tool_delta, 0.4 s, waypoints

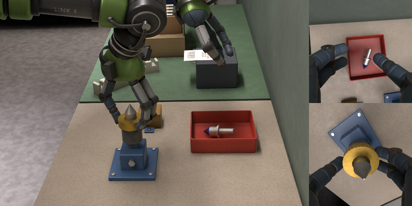R -73 487 902, 7 100 -5, 84 -9 -53, 42, tips 0 -31 144, 12 28 146, -12 28 146. L 123 414 1032, 48 86 -17, -25 -5 -97, 37, tips 0 28 145, 12 -26 147, -12 -27 147. Camera 598, -2 45 89, 100 5 0

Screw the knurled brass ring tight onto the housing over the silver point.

R500501500501492609485t500523493i500484496m500484496 L500500500t500500500i500500500m500500500
